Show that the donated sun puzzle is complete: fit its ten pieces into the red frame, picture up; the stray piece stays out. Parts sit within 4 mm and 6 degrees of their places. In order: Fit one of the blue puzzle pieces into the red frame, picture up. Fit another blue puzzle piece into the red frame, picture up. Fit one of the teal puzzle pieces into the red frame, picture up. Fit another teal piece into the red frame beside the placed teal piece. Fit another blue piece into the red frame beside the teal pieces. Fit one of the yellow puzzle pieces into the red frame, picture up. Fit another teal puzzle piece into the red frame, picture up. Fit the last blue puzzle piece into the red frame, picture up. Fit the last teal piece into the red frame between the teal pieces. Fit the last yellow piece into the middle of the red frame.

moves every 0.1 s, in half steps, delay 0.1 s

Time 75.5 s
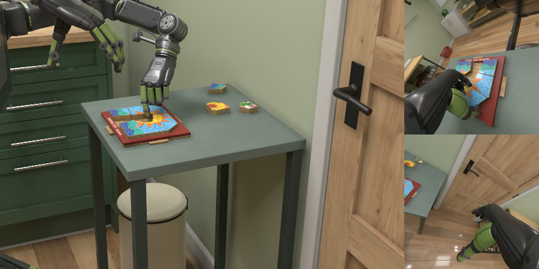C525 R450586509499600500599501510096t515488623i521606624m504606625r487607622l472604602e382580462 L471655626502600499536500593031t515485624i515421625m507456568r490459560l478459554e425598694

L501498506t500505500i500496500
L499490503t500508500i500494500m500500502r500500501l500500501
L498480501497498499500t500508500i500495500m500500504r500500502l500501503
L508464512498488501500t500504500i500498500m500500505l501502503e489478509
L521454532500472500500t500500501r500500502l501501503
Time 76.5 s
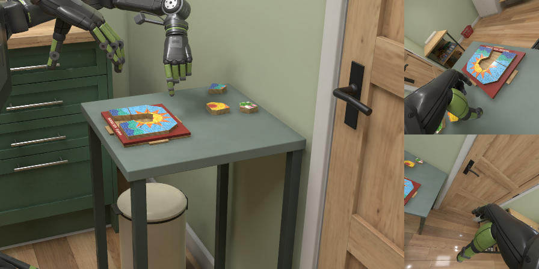C525 R450586509499600499599501510096t515488623i521606624m504606625r487607622l472604602e382580462 L485645643501600499488501599041t515492624i515414625m507457574r490459565l479461559e418593701

L573500592500422500500
L574498594500422500500
L571500593501424502500
L569504587503428501500e512482483
L565510578502432499500
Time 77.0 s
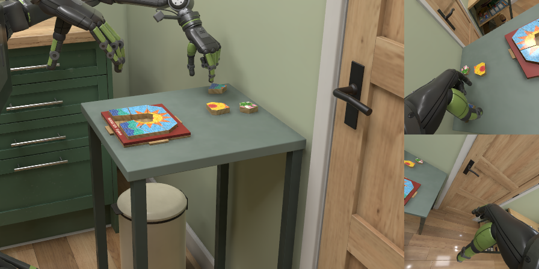C525 R450586509499600499599501510096t515488623i521606624m504606625r487607622l472604602e382580462 L505644668500600499425500566041t515492624i515414625m507457574r490460566l479461560e416591702

L548512557502450499500
L527516534502470499500
L511510515502486499500
L503502505
hold
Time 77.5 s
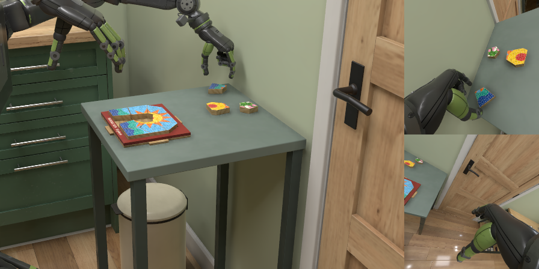C525 R450586509499600499599501510096t515488623i521606624m504606625r487607622l472604602e382580462 L516648682500600500405500532041t515492624i515414625m507457574r490460566l479461560e419590698

hold
hold
hold
L497500499
hold
L497498499
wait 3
